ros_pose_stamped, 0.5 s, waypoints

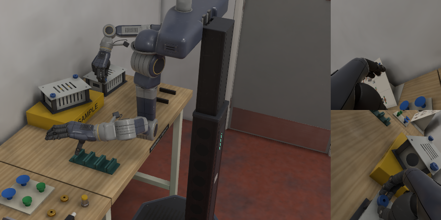R 486 -152 954, 0 -1 -100, -7 100 -1, 16, tips 14 33 124, 24 64 125, 7 64 124, -10 40 63, -21 39 57. L 262 519 1077, 61 21 -77, -72 -26 -64, 96, tips 15 12 123, 21 -106 124, 4 -106 125, -13 -107 122, -28 -104 102. Base. Camera -512 1530 2009, 31 -79 -54, -92 -39 4
right_pose: {position: {x: 0.4862, y: -0.1520, z: 0.9537}, orientation: {x: 0.033, y: -0.999, z: 0.003, w: 0.002}}
right_gripper: {position: 0.0165}
right_thumb: {thumb_x: 0.0138, thumb_y: 0.0326, thumb_z: 0.1237}
right_index: {index_x: 0.0239, index_y: 0.0642, index_z: 0.1255}
right_middle: {middle_x: 0.0066, middle_y: 0.0640, middle_z: 0.1243}
right_ring: {ring_x: -0.0097, ring_y: 0.0403, ring_z: 0.0630}
right_little: {little_x: -0.0210, little_y: 0.0391, little_z: 0.0567}
left_pose: {position: {x: 0.2623, y: 0.5188, z: 1.0765}, orientation: {x: -0.768, y: 0.541, z: -0.198, w: 0.279}}
left_gripper: {position: 0.0960}
left_thumb: {thumb_x: 0.0150, thumb_y: 0.0120, thumb_z: 0.1231}
left_index: {index_x: 0.0211, index_y: -0.1056, index_z: 0.1242}
left_middle: {middle_x: 0.0040, middle_y: -0.1062, middle_z: 0.1253}
left_ring: {ring_x: -0.0126, ring_y: -0.1069, ring_z: 0.1215}
left_little: {little_x: -0.0281, little_y: -0.1044, little_z: 0.1022}
base: {forward: 0.0000, left: 0.0000, turn_left: 0.000}

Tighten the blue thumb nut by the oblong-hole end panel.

right_pose: {position: {x: 0.4839, y: -0.1517, z: 0.9541}, orientation: {x: -0.321, y: -0.947, z: 0.001, w: 0.001}}
right_gripper: {position: 0.0015}
right_thumb: {thumb_x: 0.0178, thumb_y: 0.0455, thumb_z: 0.1196}
right_index: {index_x: 0.0227, index_y: 0.0554, index_z: 0.1232}
right_middle: {middle_x: 0.0057, middle_y: 0.0575, middle_z: 0.1220}
right_ring: {ring_x: -0.0097, ring_y: 0.0404, ring_z: 0.0581}
right_little: {little_x: -0.0209, little_y: 0.0401, little_z: 0.0530}
left_pose: {position: {x: 0.2618, y: 0.5186, z: 1.0766}, orientation: {x: -0.768, y: 0.541, z: -0.198, w: 0.279}}
base: {forward: 0.0009, left: 0.0000, turn_left: 0.000}
